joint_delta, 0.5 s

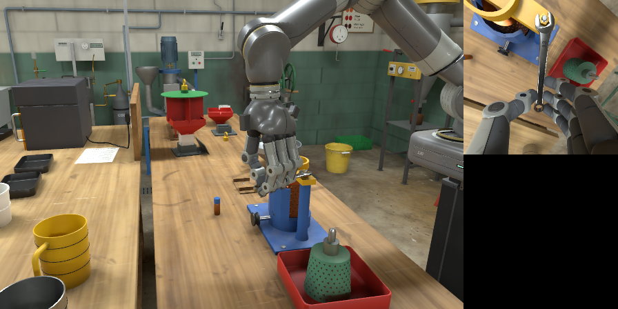R joints 35 42 51 89 -52 78 -109, 646 7 196, -4 7 -100, -30 95 7, 7, tips 0 -18 175, 30 14 178, 0 13 177, -30 15 177. Torso joints 812. Camera 982 648 486, -35 -89 -30, -93 37 0

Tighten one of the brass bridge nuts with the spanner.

R526486461496542473655493t500519492i500489495m500490496r500491497
